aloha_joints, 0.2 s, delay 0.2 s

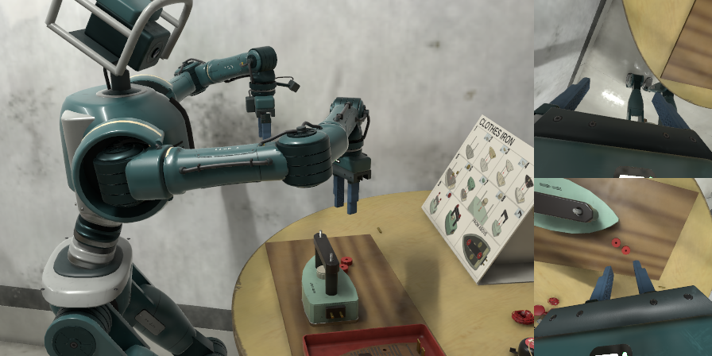R joints 96 16 -92 83 96 -90 -137, 484 -24 942, -1 0 -100, -41 91 1, 36. L joints 97 73 -77 126 -77 105 -125, 340 297 1009, 0 1 -100, 0 -100 -1, 110. Torso joints 343. Base. Camera 203 -1235 1467, 9 93 -35, 99 -10 -4
[1.690, 1.275, -1.340, 2.193, -1.338, 1.835, -2.190, 1.00, 1.672, 0.271, -1.610, 1.445, 1.683, -1.577, -2.390, 0.32, 0.343, 0.000, 0.000, 0.000]

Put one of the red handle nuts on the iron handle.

[1.698, 1.271, -1.335, 2.187, -1.329, 1.844, -2.190, 1.00, 1.563, 0.227, -1.663, 1.400, 1.582, -1.477, -2.572, 0.32, 0.339, 0.000, 0.000, 0.000]
